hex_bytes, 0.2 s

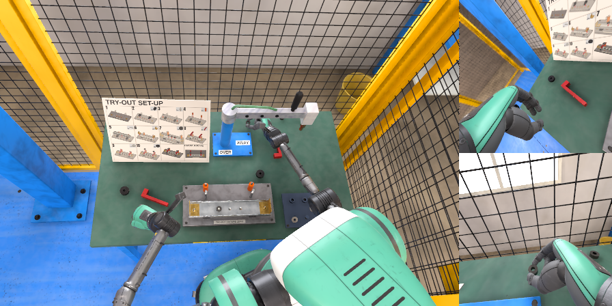R 197 1300 807, -66 70 28, 29 -11 95, 8, tips 15 31 124, 16 63 125, 7 45 64, -10 42 57, -22 41 52. L -191 1165 301, 0 100 0, 87 0 -49, 14, tips 15 -33 124, 23 -61 125, 7 -61 125, -10 -41 66, -21 -39 59. Base. Camera 1336, 7 89 44, 100 -8 0

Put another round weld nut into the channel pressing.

89963D7958CA8BC613FFF8088207F58097D97F2800800800800800800800800800800800800800800800DC5800800800800800800800800800800800800800800800800800800
